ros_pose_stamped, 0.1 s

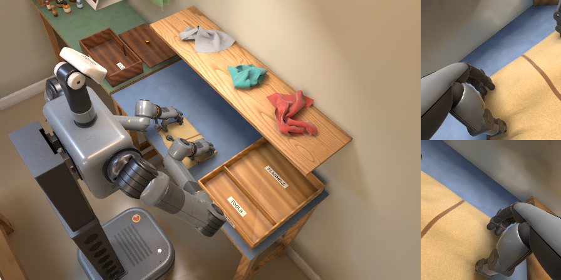R 456 -48 869, 9 5 -99, 100 -1 9, 60, tips 17 9 124, 27 85 125, 6 85 125, -16 85 121. L 452 152 867, 8 -7 -99, -100 1 -8, 60, tips 17 -8 124, 27 -84 125, 6 -85 125, -16 -85 121. Base. Camera -111 -728 2259, 39 42 -82, 78 -62 5
right_pose: {position: {x: 0.4557, y: -0.0485, z: 0.8688}, orientation: {x: 0.710, y: 0.702, z: 0.049, w: 0.012}}
right_gripper: {position: 0.0596}
right_thumb: {thumb_x: 0.0168, thumb_y: 0.0089, thumb_z: 0.1238}
right_index: {index_x: 0.0270, index_y: 0.0849, index_z: 0.1246}
right_middle: {middle_x: 0.0056, middle_y: 0.0851, middle_z: 0.1246}
right_ring: {ring_x: -0.0160, ring_y: 0.0853, ring_z: 0.1211}
left_pose: {position: {x: 0.4515, y: 0.1516, z: 0.8672}, orientation: {x: -0.701, y: 0.711, z: -0.052, w: 0.007}}
left_gripper: {position: 0.0599}
left_thumb: {thumb_x: 0.0166, thumb_y: -0.0084, thumb_z: 0.1240}
left_index: {index_x: 0.0270, index_y: -0.0844, index_z: 0.1247}
left_middle: {middle_x: 0.0056, middle_y: -0.0852, middle_z: 0.1245}
left_ring: {ring_x: -0.0160, ring_y: -0.0855, ring_z: 0.1212}
base: {forward: 0.0000, left: 0.0000, turn_left: 0.000}

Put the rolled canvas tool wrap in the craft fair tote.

right_pose: {position: {x: 0.4548, y: -0.0487, z: 0.8657}, orientation: {x: 0.710, y: 0.702, z: 0.049, w: 0.012}}
right_gripper: {position: 0.0598}
right_thumb: {thumb_x: 0.0170, thumb_y: 0.0086, thumb_z: 0.1236}
right_index: {index_x: 0.0270, index_y: 0.0848, index_z: 0.1247}
right_middle: {middle_x: 0.0056, middle_y: 0.0852, middle_z: 0.1245}
right_ring: {ring_x: -0.0163, ring_y: 0.0851, ring_z: 0.1211}
left_pose: {position: {x: 0.4516, y: 0.1516, z: 0.8651}, orientation: {x: -0.701, y: 0.711, z: -0.053, w: 0.007}}
left_gripper: {position: 0.0600}
left_thumb: {thumb_x: 0.0167, thumb_y: -0.0085, thumb_z: 0.1240}
left_index: {index_x: 0.0269, index_y: -0.0844, index_z: 0.1247}
left_middle: {middle_x: 0.0056, middle_y: -0.0854, middle_z: 0.1245}
left_ring: {ring_x: -0.0164, ring_y: -0.0859, ring_z: 0.1212}
